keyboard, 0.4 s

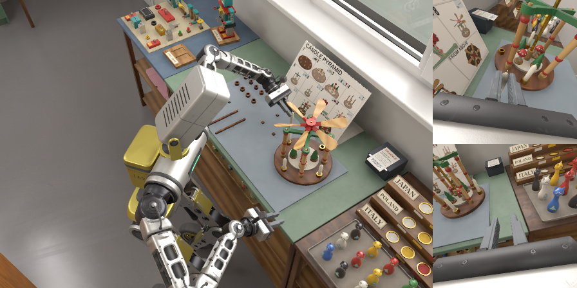R 171 1367 739, 80 42 44, 48 0 -88, 23. L 280 1388 1274, 57 42 -70, -78 0 -63, 13. Base. Camera 1508, -3 78 62, 100 4 0

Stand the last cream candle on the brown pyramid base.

R> d1 w1 L> a2 w2 x5 B 0 0 -1.6
